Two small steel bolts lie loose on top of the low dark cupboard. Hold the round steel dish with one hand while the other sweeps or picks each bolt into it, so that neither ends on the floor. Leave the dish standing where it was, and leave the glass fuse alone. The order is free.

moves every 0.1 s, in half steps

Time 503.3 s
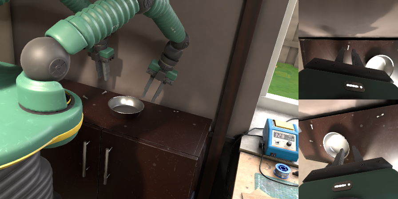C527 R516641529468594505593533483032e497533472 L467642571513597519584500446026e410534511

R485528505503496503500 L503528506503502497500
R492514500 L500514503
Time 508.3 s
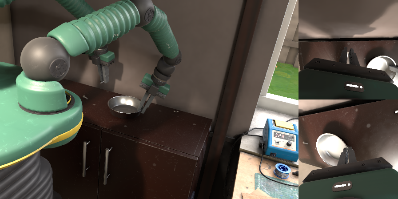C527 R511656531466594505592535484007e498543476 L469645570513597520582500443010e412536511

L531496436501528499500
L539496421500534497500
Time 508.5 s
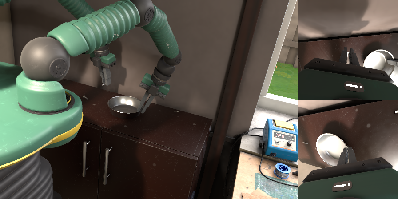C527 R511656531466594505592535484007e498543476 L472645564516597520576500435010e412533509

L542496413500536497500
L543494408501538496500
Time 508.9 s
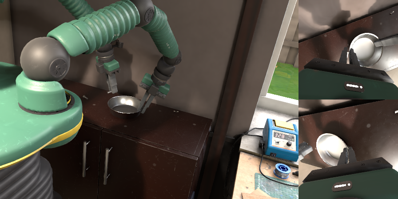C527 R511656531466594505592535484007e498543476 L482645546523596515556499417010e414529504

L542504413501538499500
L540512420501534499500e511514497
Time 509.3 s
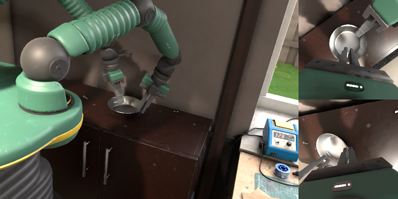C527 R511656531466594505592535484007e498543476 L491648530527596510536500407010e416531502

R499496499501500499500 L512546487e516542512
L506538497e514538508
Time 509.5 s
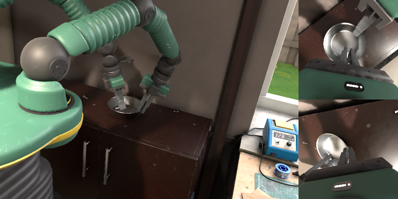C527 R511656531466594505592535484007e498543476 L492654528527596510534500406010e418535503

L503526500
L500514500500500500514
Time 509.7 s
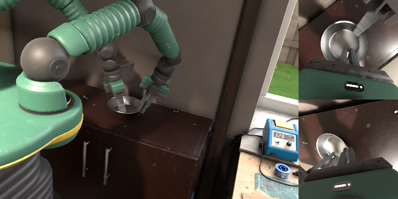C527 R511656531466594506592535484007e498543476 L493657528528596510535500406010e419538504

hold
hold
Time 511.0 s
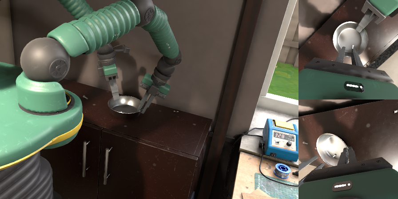C527 R511656531466594506592535484007e498543476 L484643532524597507520502402024e409528508

L446502534502536510500
L446502534502536513500
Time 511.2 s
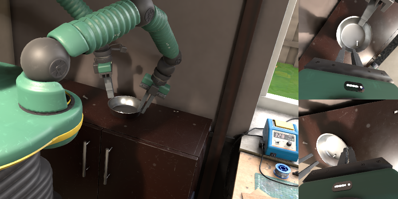C527 R511656531466594506592535484007e498543476 L478644536522598504507503400024e405528512

L446502534502536513500
L446502534502536513500
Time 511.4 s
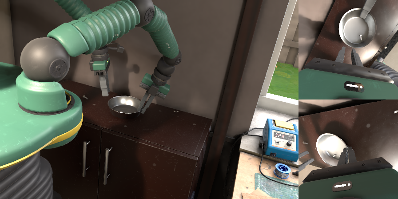C527 R511656531466594506592535484007e498543476 L473644540518598502494504400024e402529515

L444502535503536511500
L446502534502536510500
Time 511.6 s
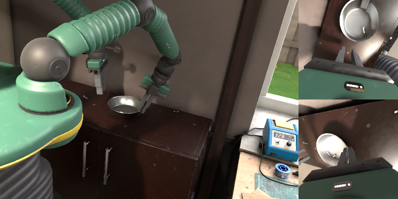C527 R511656531466594506592535484007e498543476 L467645543514599501480504402024e399530518

L444502535502536510500
L446502534502536513500
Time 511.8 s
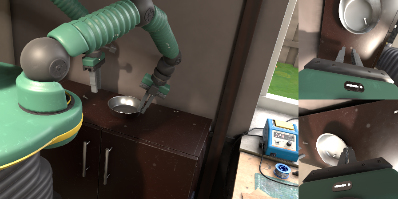C527 R511656531466594506592535484007e498543476 L462645547510599500467503406024e396531520

L446500534502534513500
L448500531502532510500
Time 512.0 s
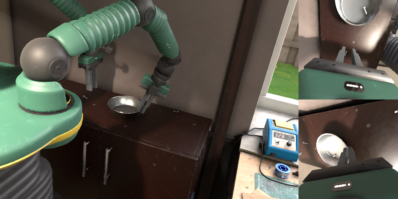C527 R511656531466594506592535484007e499543476 L456646551505600499455502411024e395532522

L455500529503528508500
L465500522502522507500
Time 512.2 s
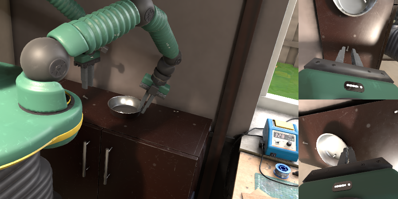C527 R511656531466594506592535484007e499543476 L451646554503600500446501416024e393533523

L479498510502512504500
hold
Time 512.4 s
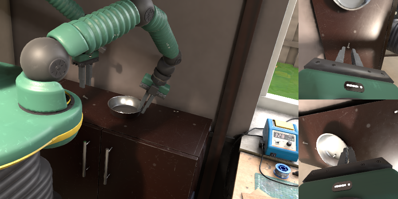C527 R511656531466594506592535484007e499543476 L449646556501600500441500419024e392533524

hold
L499498499500500500500
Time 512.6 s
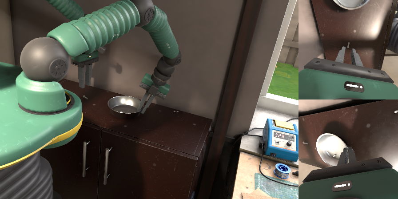C527 R511656531466594506592535484007e499543476 L449646556501600500441501419024e392533524

hold
hold
L500514497500498500497
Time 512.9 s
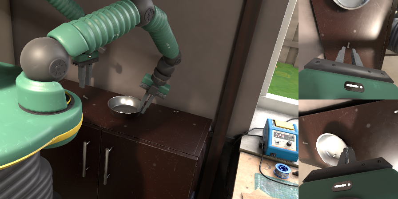C527 R511656531466594506592535484007e499543476 L449646556500600500441500419024e392533524

L503532497499496501500
L503544497
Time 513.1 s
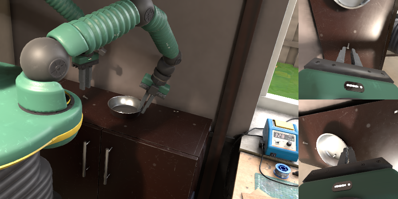C527 R511656531466594506592535484007e499543476 L449650555500600500442500418021e393536525

L500546497
L499540499
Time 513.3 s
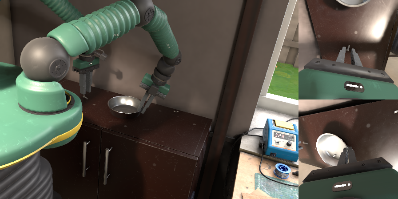C527 R511656531466594506592535484007e499543476 L450655555499600499443499418021e395539525

L497530500
L497520500
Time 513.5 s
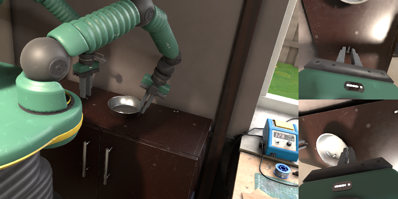C527 R511656531466594506592535484007e499543476 L450659555500600499443499418021e396541526

L499512499
hold
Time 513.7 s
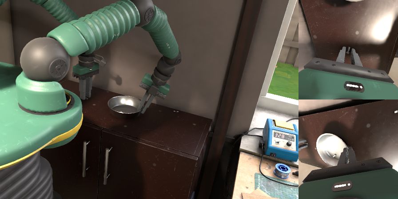C527 R511656531466594506592535484007e499543476 L450660555500600499443499418021e396542526

hold
hold
L496498499500498500497
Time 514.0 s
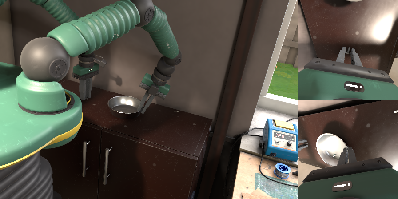C527 R511656531466594506592535484007e499543476 L450660555500600500443499418021e396543526

hold
hold
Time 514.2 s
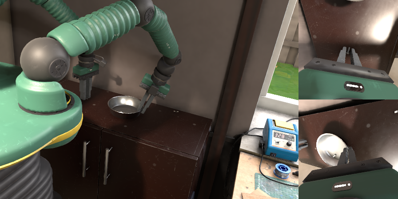C527 R511656531466594506592535484007e499543476 L450660555500600500443499418018e396542526

L499498499500500500497
hold
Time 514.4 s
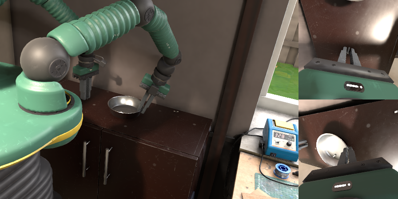C527 R511656531466594506592535484007e499543476 L450660555500600500443499418015e396542526

L499498499500500500497
hold
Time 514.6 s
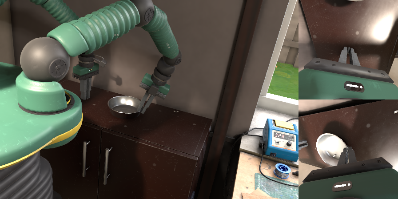C527 R511656531466594506592535484007e499543476 L450660555499600500443499418012e396542526

L499498499501500499497
hold
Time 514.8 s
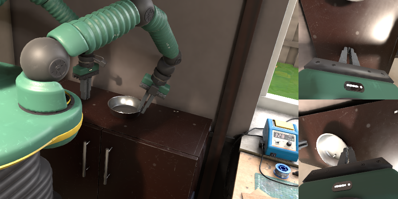C527 R511656531466594506592535484007e499543476 L450660555500600500443500418010e396542526

hold
L497490497
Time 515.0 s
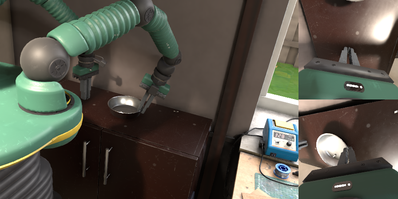C527 R511656531466594506592535484007e499543476 L450660555500600500443500418010e396542526

L497476497500500500497
L497458500
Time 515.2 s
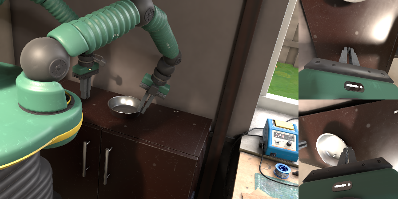C527 R511656531466594506592535484007e499543476 L450659555500600500443500418010e396541526

L499446501e484476499
L497444500
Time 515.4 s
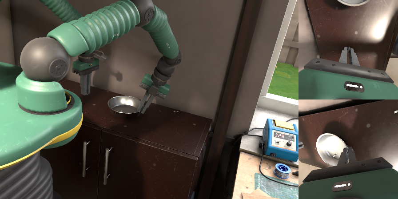C527 R511656531466594506592535484007e499543476 L450653555500600500443500418010e394537525

L497448500
L499462499
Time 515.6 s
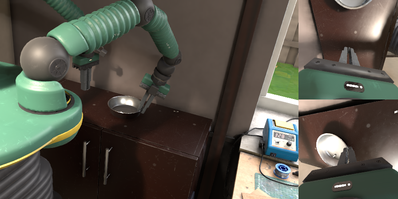C527 R511656531466594506592535484007e499543476 L450648555500600501443500418010e393534524

L499480499
hold
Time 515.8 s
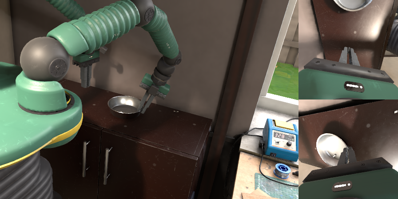C527 R511656531466594506592535484007e499543476 L450646555500600500443500418010e392533524

hold
hold
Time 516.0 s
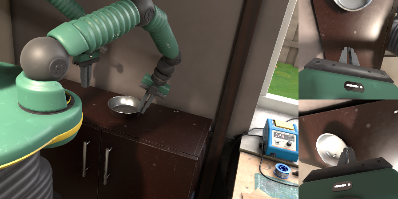C527 R511656531466594506592535484007e499543476 L450646555500600500443500418010e392533524

L514498491497502497500
L535496484496504493500
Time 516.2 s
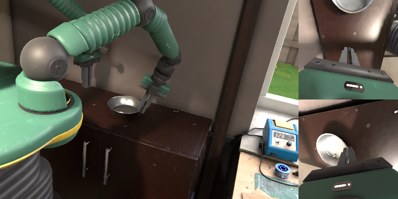C527 R511656531466594506593535484007e499543476 L452646554501600499443500418010e393534524

L559496476495504487500
L576496467494504483500
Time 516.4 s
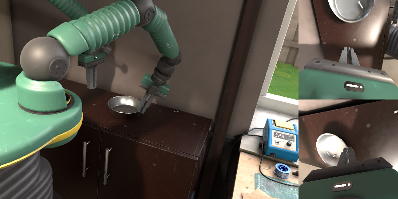C527 R511656531466594506592535484007e499543476 L459646552506600497441501419010e394535524

L588494462492506482500
L594492462492506482500
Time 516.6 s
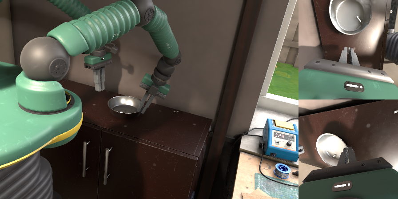C527 R511656531466594506592535484007e499543476 L469645548512599494440502420010e397538524

L595494461492506479500
L592496461492506479500
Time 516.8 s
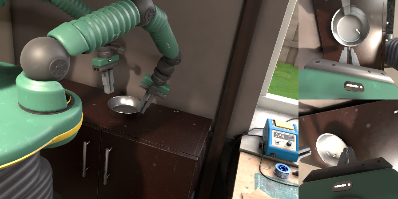C527 R511656531466594506592535484007e499543476 L479645544519598491438505422010e400542523

L580508465494504483500
L566522471494504486500
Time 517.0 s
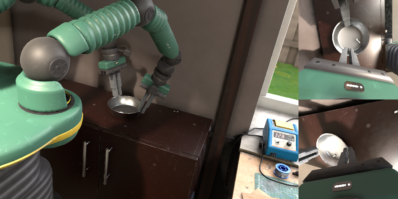C527 R511656531466594506592535484007e499543476 L487647540523596488437506422010e404546522

L543536481
L524542490
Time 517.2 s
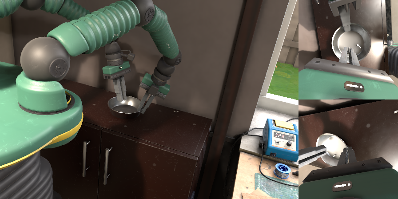C527 R511656531466594506592535484007e499543476 L492651539525596487437506423010e407551522

L511540494
L504532496
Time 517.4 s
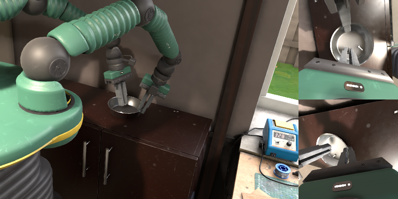C527 R511656531466594506593535484007e498543476 L493655538526596487437506423010e409555521

L500520497
L499510499501500499514
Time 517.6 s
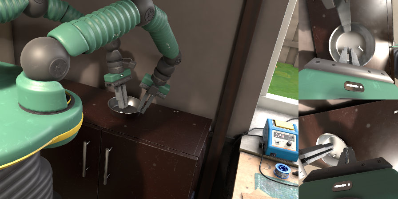C527 R511656531466594506593535484007e498543476 L493658538526596487437506423010e410557521

L497502500
hold
